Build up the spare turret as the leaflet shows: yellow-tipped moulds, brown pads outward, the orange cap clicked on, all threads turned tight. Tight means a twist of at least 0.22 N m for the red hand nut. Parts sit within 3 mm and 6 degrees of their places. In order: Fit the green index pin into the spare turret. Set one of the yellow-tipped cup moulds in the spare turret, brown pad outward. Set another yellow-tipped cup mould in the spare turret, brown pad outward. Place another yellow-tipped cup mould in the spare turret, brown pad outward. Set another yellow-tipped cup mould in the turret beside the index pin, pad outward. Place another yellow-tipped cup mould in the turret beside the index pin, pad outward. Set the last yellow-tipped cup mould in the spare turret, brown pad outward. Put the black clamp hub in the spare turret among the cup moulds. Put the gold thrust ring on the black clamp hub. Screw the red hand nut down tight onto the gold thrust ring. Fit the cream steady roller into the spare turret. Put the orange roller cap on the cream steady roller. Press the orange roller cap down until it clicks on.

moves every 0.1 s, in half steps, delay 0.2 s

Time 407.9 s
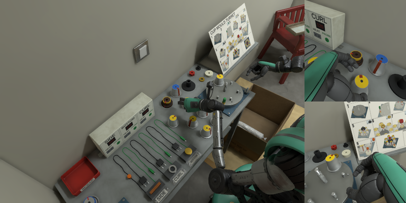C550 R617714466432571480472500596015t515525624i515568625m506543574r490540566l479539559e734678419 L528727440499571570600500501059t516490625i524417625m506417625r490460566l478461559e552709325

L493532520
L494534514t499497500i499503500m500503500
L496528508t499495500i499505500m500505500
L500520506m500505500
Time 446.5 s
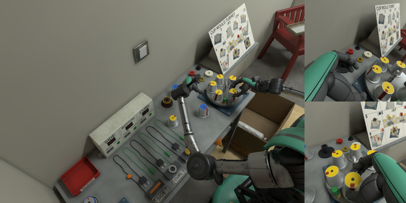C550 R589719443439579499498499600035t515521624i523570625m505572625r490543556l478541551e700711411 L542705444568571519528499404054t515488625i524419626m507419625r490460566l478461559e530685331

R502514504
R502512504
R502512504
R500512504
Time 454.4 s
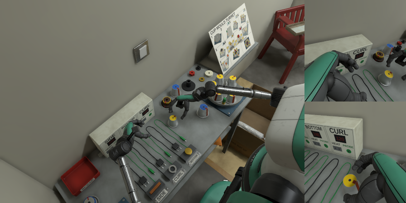C550 R511726417460577450422500563057t515511625i524583626m506583625r490541566l478539559e632695411 L470706382561571535551499414054t515488625i524419626m507419625r490460566l478461559e488686268

R500498500
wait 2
R496504498
R490510498
R484518498
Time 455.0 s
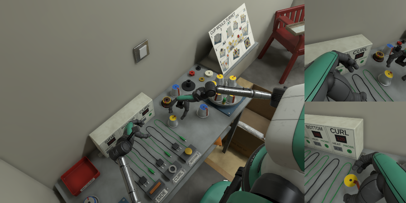C550 R510726416460577450422500563057t515511625i524583626m506583625r490541566l478539559e632695411 L470706382561571535551499414054t515488625i524419626m507419625r490460566l478461559e488686268

R480524499
R482530499
R488532498500500500500t500502500i500498500m500498500
R492526498t500505500i500495500m500495500
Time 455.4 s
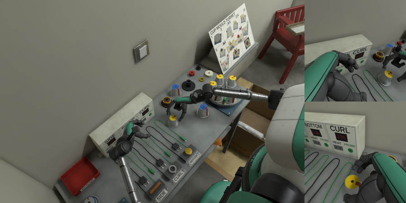C550 R507730416460577450422500562057t515511625i524583626m506583625r490541566l478539559e629697410 L470706382561571535551499414054t515488625i524419626m507419625r490460566l478461559e488686268

R498520500m500495500
R500510500t500504500i500495500m500495500
Rt500504500i500495500m500495500
Rt500504500i500494500m500495500
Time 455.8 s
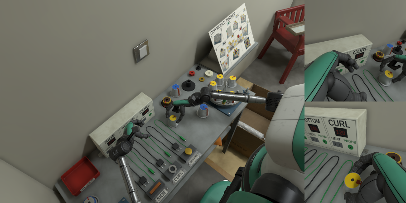C550 R506735416460577450422500562049t515515625i524579626m506579625r490541566l478539559e627699408 L470706382561571535551499414054t515488625i524419626m507419625r490460566l478461559e488686268

Rt500504500i500494500m500495500
Rt500504500i500494500m500495500
R500500500t500499500i500494500m500499500
Rt500505499i500497499m500497499
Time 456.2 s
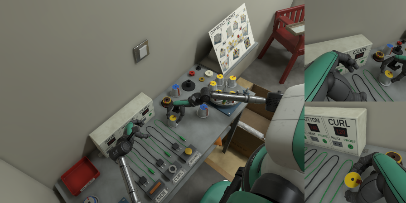C550 R506735416460577450422500562040t515518625i524572626m506574626r490541566l478539559e627699408 L470706382561571535551499414054t515488625i524419626m507419625r490460566l478461559e488686268

Rt501518496i499493498m500492497r500500498l501500499
Rt501526494i499490497m500489496r500500497l501500497
Rt501524494
Ri498489497m499489497r500500497
Rr500500497l501500498
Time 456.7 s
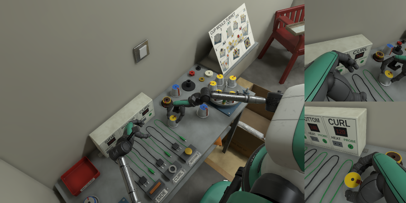C550 R506735416460577450422500562036t515520624i524570625m507572625r490541564l479539557e627699408 L470706382561571535551499414054t515488625i524419626m507419625r490460566l478461559e488686268

Rl501501498
R500500502r500500497l500500498
Rt502523494l500500498
hold
Rr500501497l500501498
hold
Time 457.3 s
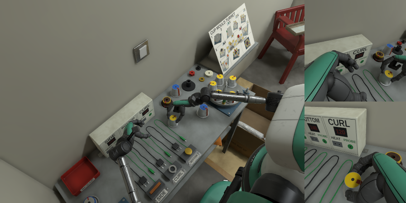C550 R506735416460577450422500562036t515520624i523569625m506572625r490540559l479540553e627699408 L470706382561571535551499414054t515488625i524419626m507419625r490460566l478461559e488686268

R502492500
R504480500498502500500
R512462504498506500500t502525494i499488497m500488496r499501499l500501499
R528446511500512500500t502528493i499486497m500486496
R549436520500518500500t503531491i499485496m500485495
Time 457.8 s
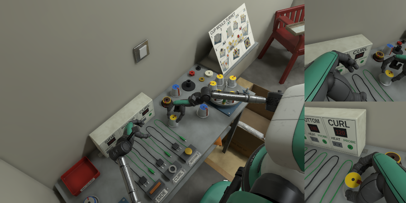C550 R506734416460577450422501563036t515520624i523570625m506572625r490541557l479541552e628698408 L470706382561571535551499414054t515488625i524419626m507419625r490460566l478461559e488686268

R569436526500522500500t503532490i498484496m500484495r500501499
R583440533500526500500i498484495
R591448535500526500500
R593454537500528500500
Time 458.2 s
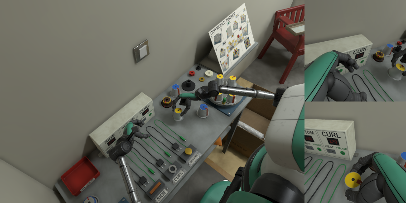C550 R515722420454577455430501572035t515520624i524569626m506572625r490542556l478542551e638694410 L470706382561571535551499414054t515488625i524419626m507419625r490460566l478461559e488686268

R595460537500528500500
R595462535500526500500e585436477
R591466533500526500500e573474454
R591470533498528500500
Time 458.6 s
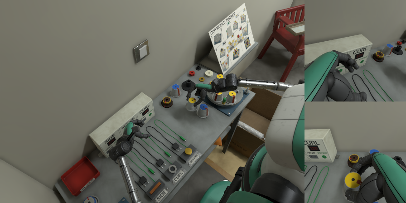C550 R534712428446577466447500585035t515520624i524569625m506572625r490543556l478542551e657681410 L470706382561571535551499414054t515488625i524419626m507419625r490460566l478461559e488686268

R597474537498528498500
R601476541500530498500
R603478541500530498500
R601480541500530500500
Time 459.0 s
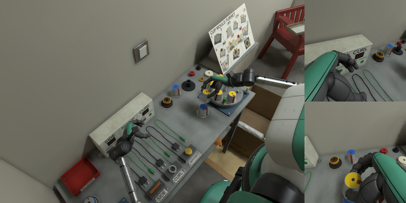C550 R553706436440577476464501593035t515520624i524569625m506572625r490543556l478542551e671680397 L470706382561571535551499414054t515488625i524419626m507419625r490460566l478461559e488686268

R601484541500528500500e526514425
R601488541500528500500e522506431
R603492541500528498500e518506435
R599498539500526498500e512508442
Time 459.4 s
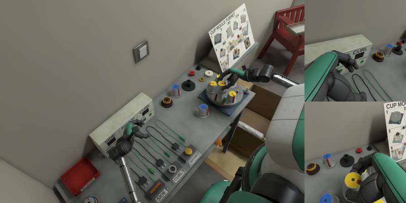C550 R574701445437577490484501599035t515520624i524569625m506572625r490543556l478542551e678685380 L470706382561571535551499414054t515488625i524419626m507419625r490460566l478461559e488686268

R591506535500524500500e506508448
R575516530500522500500e505506456
R551530520500518500500
R528544509500512500500
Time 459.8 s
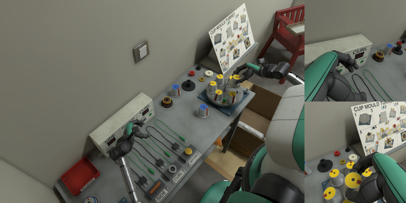C550 R594701453436577502503500600035t515520624i524569625m506572625r490543556l478542551e680686368 L470706382561571535551499414054t515488625i524419626m507419625r490460566l478461559e488686268

R510556504
R502558500
R500548500t505532490
R502532500
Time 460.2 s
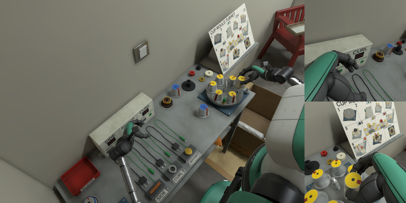C550 R601710456437577507512500599035t515520624i524569625m506572625r490543556l478542551e680688362 L470706382561571535551499414054t515488625i524419626m507419625r490460566l478461559e488686268

hold
R500502498
hold
hold
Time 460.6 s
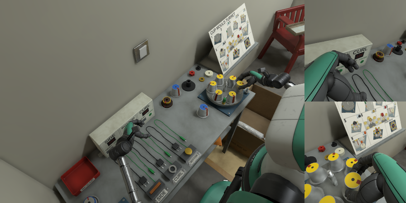C550 R601718457437577507512500599035t516520625i524569625m506572625r490543556l478542551e679690360 L470706382561571535551499414054t515488625i524419626m507419625r490460566l478461559e488686268

hold
R500500500502498496500
R500502500504496494500
R502504500506496494500
R502504500
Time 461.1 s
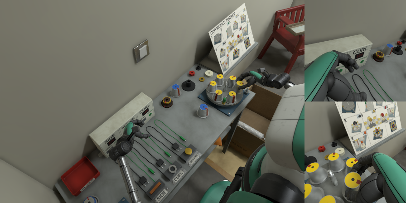C550 R601718456437578507512500599035t516520625i524569625m506572625r490543556l478542551e679690360 L470706382561571535551499414054t515488625i524419626m507419625r490460566l478461559e488686268

R500506498502498498500
R500508498
R500510498t502532490
R502514500
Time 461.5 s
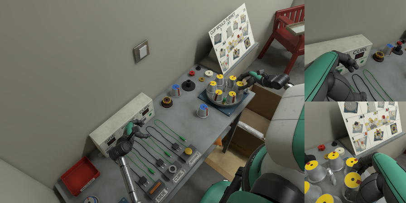C550 R601719457440579508509496600035t517520625i524569625m506572625r490543556l478542551e679690360 L470706382561571535551499414054t515488625i524419626m507419625r490460566l478461559e488686268

R502518500t499532490
R500500502500500500500
R502498500
hold
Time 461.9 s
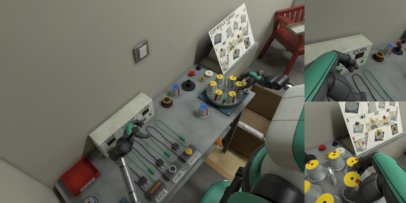C550 R601719457439579509509496600035t520520624i525570625m506571625r490543556l478542551e679690360 L470706381561571535551499414054t515488625i524419626m507419625r490460566l478461559e488686268

hold
Rt498531490
hold
hold
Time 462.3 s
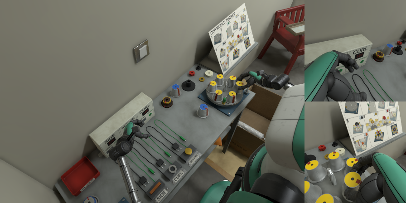C550 R601719457439579509509496600035t518520624i524569625m506572625r490543556l478542551e679690360 L470706382561571535551499414054t515488625i524419626m507419625r490460566l478461559e488686268

R502502498498500498500
R504504496
R504506496500502498500
R504510498
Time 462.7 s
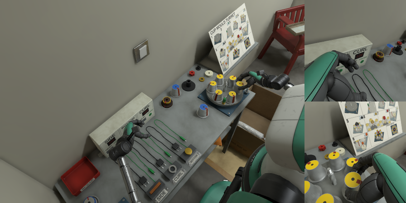C550 R601719456440579509509496600035t516521624i524569625m506572625r490543556l478542551e679690360 L470706382561571535551499414054t515488625i524419626m507419625r490460566l478461559e488686268

R502508500
R502508502
R500508502
R500508500
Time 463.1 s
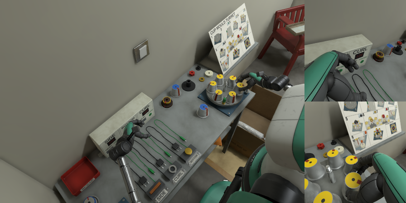C550 R602721456440580509510496599035t515520624i524569625m506572626r490543556l478542551e678690359 L470706382561571535551499414054t515488625i524419626m507419625r490460566l478461559e488686268

R500508500
R502508500
R502508502t503532490m500484494
R502510500
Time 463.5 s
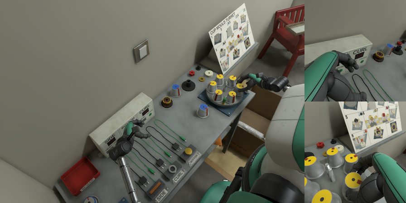C550 R602723456440580509510496599035t514520624i524569625m506572626r490543556l478542551e678691358 L470706382561571535551499414054t515488625i524419626m507419625r490460566l478461559e488686268

R502508500
hold
hold
Rt499523494i498488497m500489496
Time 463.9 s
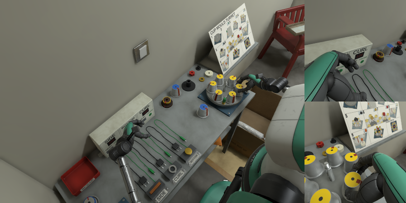C550 R602724456440580509510496599035t517520624i524569625m507572625r490543556l478542551e678691358 L470706382561571535551499414054t515488625i524419626m507419625r490460566l478461559e488686268

R500502498t499507499i499497499m500497499
R500500498t500499500i500501500m500501500
R500498498t500498500i500501500m500501500
R500490500t500498500i500501500m500501500
R500480500
R498470500t500496500i500505500m500504500r500500501l500500501
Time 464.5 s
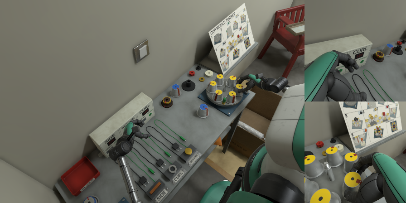C550 R602724456441580509510496599040t517518624i525572626m507574626r490543556l478542551e678691358 L470706382561571535551499414054t515488625i524419626m507419625r490460566l478461559e488686268

R496468500t499492500i500511500m500510500r500500503l500499504
R486470504t498490500i499513500m500512500r500499503l500499503
R476476509m500508500r500498506l501498505e499498530
R474486511r500499504l500500503e497500532
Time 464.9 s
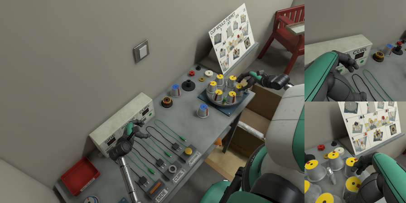C550 R601718456441580509510496599052t517513625i525579626m507581626r490542558l478541553e678691359 L470706382561571535551499414054t515488625i524419626m507419625r490460566l478461559e488686268

R478494509r500500504l500500503e495504524
R488500504r500500502l500500502e494504512
Rr500500502e496502504
Rr500500502
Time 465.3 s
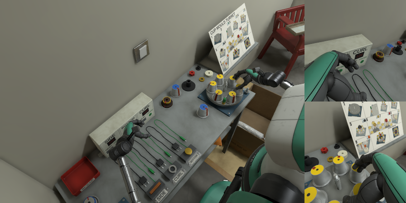C550 R596715458440580509510496599064t515507624i524586625m507586626r490541563l478540557e678691365 L470706382561571535551499414054t515488625i524419626m507419625r490460566l478461559e488686268

Rr500500502l501500501
hold
Rt500498500i499504500m499495498
Rt500492501i497510501m498481490
Rt500486500i494515500m499462470r500499500
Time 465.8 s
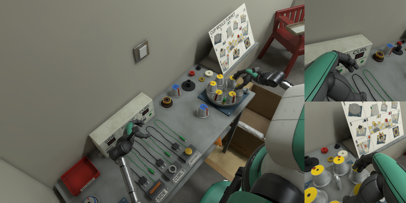C550 R596715458441580509510496599064t515507624i524586625m507586626r490541566l479540559e677691365 L470706382561571535551499414054t515488625i524419626m507419625r490460566l478461559e488686268

Rt500484498i494514498m500465456l500499501
Rt500489498i495509498m502480462
Rm501494479
Rm500499492
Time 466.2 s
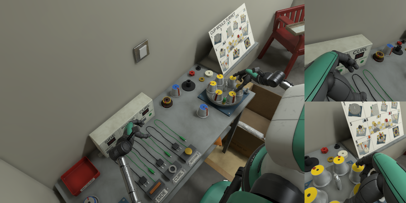C550 R596715458440580509510496599067t515492624i517602625m506546588r490540566l479539559e677691365 L470706382561571535551499414054t515488625i524419626m507419625r490460566l478461559e488686268

hold
Rm500500499
Rt500501500i499496501
R498490500t500506502i499488502
R498478500t500511501i500483501
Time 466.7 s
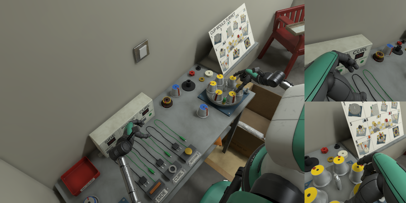C550 R596715458440580509510496599071t515488623i516605624m506544574r490540566l478539560e677691365 L470706382561571535551499414054t515488625i524419626m507419625r490460566l478461559e488686268

R486468504500500498500t500515501i500486501
R468466511498498496500i500489500
R445468522498498496500t500510500i500489500
R425472530498498494500t500511500i500496500
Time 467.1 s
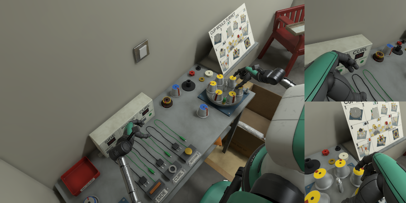C550 R594711459441580509510496599049t515501625i515588626m506544574r490540566l478539560e677691367 L470706382561571535551499414054t515488625i524419626m507419625r490460566l478461559e488686268

R411484535498500494500t500511500i500495500e465480609
R405496537498500494500t500503500i500495500l500500499
R403508537498498492500t500498500i500499500l501500500
R405518537498498492500t500502500i500499500
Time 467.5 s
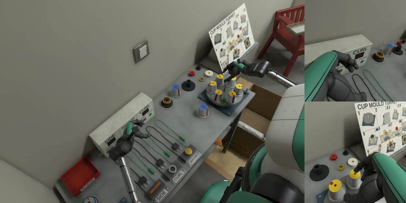C550 R578707465444583507508498600033t515514625i515580626m506544574r490540566l478539560e672689386 L470706382561571535551499414054t515488625i524419626m507419625r490460566l478461559e488686268

R407530537498500494500t500509499i501491499m500500499r500500499l500500499
R411538537498500494500t500499500i500499500r500501500l500500499
R415546535498498494500t500501500i500502500m500500501r500500501l500500501
R417552533500498494500m500500501r500500501l500500501
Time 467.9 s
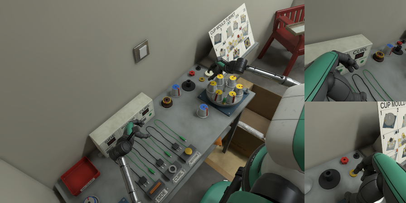C550 R558712473449586505508499600026t515517624i516573625m506544574r490540565l479539559e660682407 L470706382561571535551499414054t515488625i524419626m507419625r490460566l478461559e488686268

R423554526500498496500t500501500
R433552520498498496500
R450542514
R464530509
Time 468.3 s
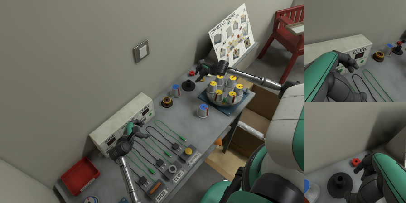C550 R543722480453588503507500600030t515516625i515578625m506544575r490540566l478539560e641688413 L470706382561571535551499414054t515488625i524419626m507419625r490460566l478461559e488686268

R480518505
hold
hold
hold
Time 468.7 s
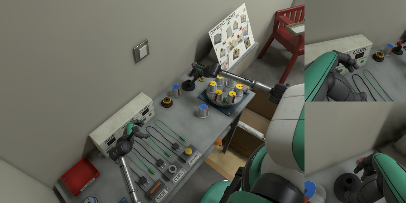C550 R536728482454589502506501600030t515516625i515578625m506544575r490540566l478539560e632692413 L470706382561571535551499414054t515488625i524419626m507419625r490460566l478461559e488685268

hold
R500500500500500498500
R502500502
hold
R502500502
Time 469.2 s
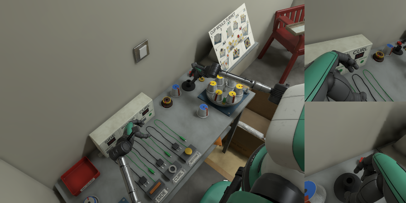C550 R536728481454589502506500600030t515516625i515578625m506544575r490540566l478539560e632692413 L470706382561571535551499414054t515488625i524419626m507419625r490460566l478461559e488686268

hold
hold
R498504502
R494510504
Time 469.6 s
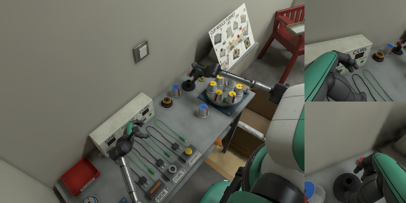C550 R537728482454589502506500600030t515516625i515578625m506544575r490540566l478539560e631692413 L470706382561571535551499414054t515488625i524419626m507419625r490460566l478461559e488686268

R490518506
R488522508502500500500
R490526508
R492526506t500503500i500497500
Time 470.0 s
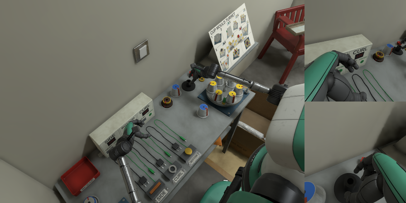C550 R535731483454589502506500600030t515516625i515578625m506544575r490540566l478539560e630693413 L470706382561571535551499414054t515488625i524419626m507419625r490460566l478461559e488686268

R496520504t500506500i500495500
R500514502500500502500
Rt500505500i500495500
R502504498t500505500i500495500
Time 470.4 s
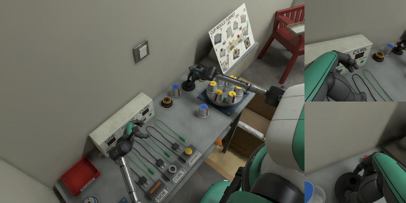C550 R534736484454589503506500600025t515519625i515574626m506544575r490540566l478539560e627694412 L470706382561571535551499414054t515488625i524419626m507419625r490460566l478461559e488686268

Ri500495500
Rt500505500i500495500
Rt499502500i499495500
Rt500505499i500495499
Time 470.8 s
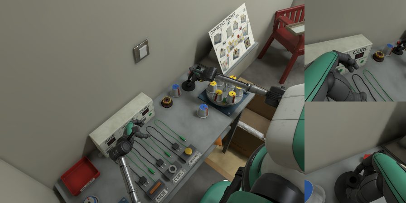C550 R534737484454589503506500600017t515524625i516569626m506543575r490540566l478539560e627694412 L470706382561571535551499414054t515488625i524419626m507419625r490460566l478461559e488686268

Rt501516495i502485495m500500497r500500497l501501498
Rt502526491i504475491
Rt502528490i504473490m500500497r500500497l501500497
Rt503528490m500500497r500500497l501500497
R500496500i505473490m500500497r500500497
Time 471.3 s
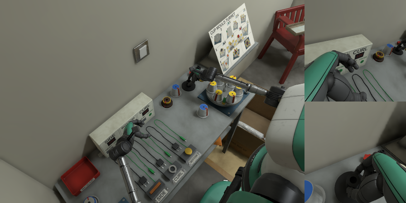C550 R534737484454589503506500600014t515527624i515567625m506544572r490540564l479540558e627694412 L470706382561571535551499414054t515488625i524419626m507419625r490460566l478461559e488686268

R502484500m500500497r500500497l500500498
R504468498m500500497r500500497l500500498
R514450494
R526434487t508526491i500472489m500500497r500501497l500501498
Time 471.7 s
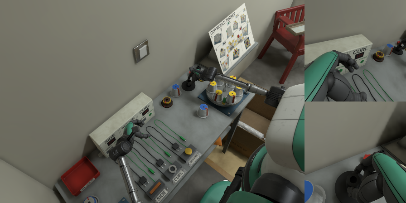C550 R534736484454589503506500600012t513528624i519567626m506544569r490540561l479540555e627694412 L470706382561571535551499414054t515488625i524419626m507419625r490460566l478461559e488686268

R539420481e550468514
R549416474t510526491m500500497l500501498
R559416472
R565420470t511526491i495473488m500501498r499501499l500501499
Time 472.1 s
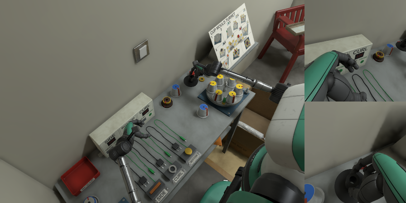C550 R539723482454588503506500600011t511528623i524565626m506544565r490541558l479540553e634690414 L470706382561571535551499414054t515488625i524419626m507419625r490460566l478461559e488686268

R573426466t512527491l500501499
R577434462
R579444458t512527490i495472488r500502499
R583456455
